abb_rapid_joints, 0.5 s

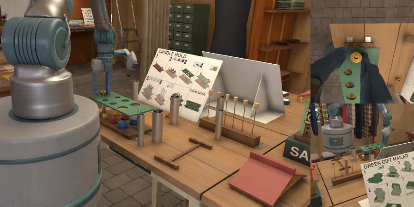R joints -64 47 99 0 34 147, 283 506 118, 0 -1 -100, 99 12 0, 40. Torso joints 283. Base. Camera 60 -791 522, 31 89 -33, 95 -32 3
MoveAbsJ [-63.6,47.0,99.2,-0.3,34.2,147.0], vmax, fine, tool0;
g_MoveTo 39.8;
Set_torso [283.0];
Set_base [0.0,0.0,0.0];

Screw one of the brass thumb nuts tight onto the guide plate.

MoveAbsJ [-65.3,47.7,97.5,-0.4,35.2,81.7], vmax, fine, tool0;
Set_base [0.0,0.1,0.0];
